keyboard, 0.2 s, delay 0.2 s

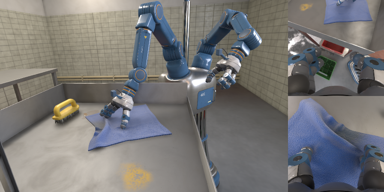R -142 325 663, -49 76 -43, -71 -7 70, 111, tips 0 -64 118, 15 70 117, -15 69 118. L 302 184 705, -64 74 -19, -29 0 96, 60, tips 0 42 116, 15 -41 117, -15 -41 117. Camera 1275, -1 32 95, 100 4 0

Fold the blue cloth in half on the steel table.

R> a13 r1 w5 e1 x2 middle 0 1 0
